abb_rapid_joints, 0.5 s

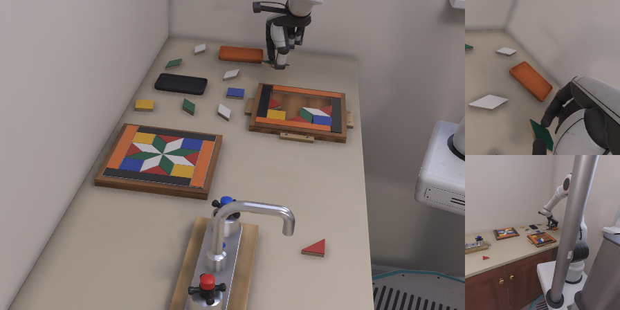R joints 0 14 111 -61 51 78, 632 -98 48, 0 0 -100, 52 -85 0, 11, tips 25 42 155, 26 88 157, 9 62 95, -14 58 84, -30 58 76. Torso joints 495. Base. Camera 168 1438 768, 29 -79 -54, -92 -39 7
MoveAbsJ [-0.5,14.4,111.4,-61.5,51.2,78.4], vmax, fine, tool0;
g_MoveTo 11.2;
Set_thumb [24.8,42.5,154.8];
Set_index [25.6,88.1,156.6];
Set_middle [8.8,61.8,94.7];
Set_ring [-13.8,57.7,84.3];
Set_little [-30.4,57.6,75.6];
Set_torso [494.5];
Set_base [0.0,0.0,0.0];

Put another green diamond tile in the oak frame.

MoveAbsJ [-11.3,2.8,124.1,-60.8,45.6,76.1], vmax, fine, tool0;
g_MoveTo 0.0;
Set_thumb [25.5,51.5,150.8];
Set_index [26.9,79.2,152.6];
Set_middle [8.8,62.8,89.2];
Set_ring [-14.7,60.3,79.9];
Set_little [-30.4,58.6,72.6];
Set_base [-0.3,0.1,0.0];
